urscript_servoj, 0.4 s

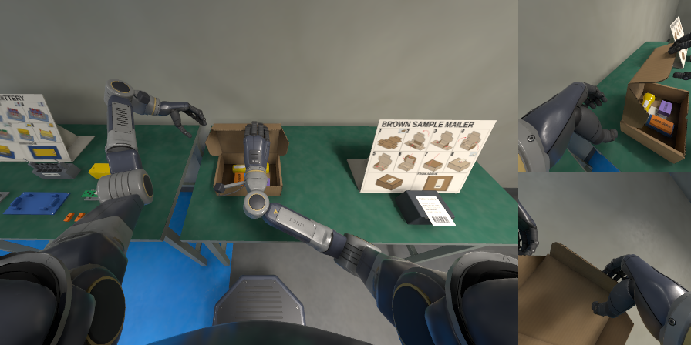R joints 13 28 -75 96 -73 -64 83, 553 25 252, 92 0 -38, 38 0 92, 60, tips 15 9 124, 21 83 125, 4 85 125, -12 85 122, -27 87 109. L joints 23 68 -6 36 60 -95 -39, 644 241 221, -18 -47 -86, -79 60 -16, 60, tips 15 -10 124, 21 -84 125, 4 -84 125, -12 -85 122, -27 -87 109. Torso joints 592. Base. Head 0 53. Camera 109 1 646, 60 0 -80, 0 -100 0
servoj([0.2296, 0.4890, -1.3082, 1.6754, -1.2738, -1.1209, 1.4527]) # right
rq_move(96) # right
set_thumb([0.015, 0.009, 0.124]) # right
set_index([0.021, 0.083, 0.125]) # right
set_middle([0.004, 0.085, 0.125]) # right
set_ring([-0.012, 0.085, 0.122]) # right
set_little([-0.027, 0.087, 0.109]) # right
servoj([0.4099, 1.1932, -0.1109, 0.6314, 1.0404, -1.6569, -0.6893]) # left
rq_move(97) # left
set_thumb([0.015, -0.010, 0.124]) # left
set_index([0.021, -0.084, 0.125]) # left
set_middle([0.004, -0.084, 0.125]) # left
set_ring([-0.012, -0.085, 0.122]) # left
set_little([-0.027, -0.087, 0.109]) # left
set_torso([0.592])
set_base([0.000, 0.000, 0.0000])
set_head([-0.0017, 0.9183])

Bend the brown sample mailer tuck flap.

servoj([0.2055, 0.4900, -1.1915, 1.9159, -0.9078, -1.2241, 1.0708]) # right
rq_move(100) # right
set_thumb([0.015, 0.009, 0.125]) # right
set_index([0.021, 0.082, 0.125]) # right
set_ring([-0.013, 0.085, 0.122]) # right
servoj([0.4099, 1.1924, -0.1109, 0.6336, 1.0404, -1.6574, -0.6883]) # left
set_middle([0.004, -0.085, 0.125]) # left
set_head([-0.0044, 0.9175])
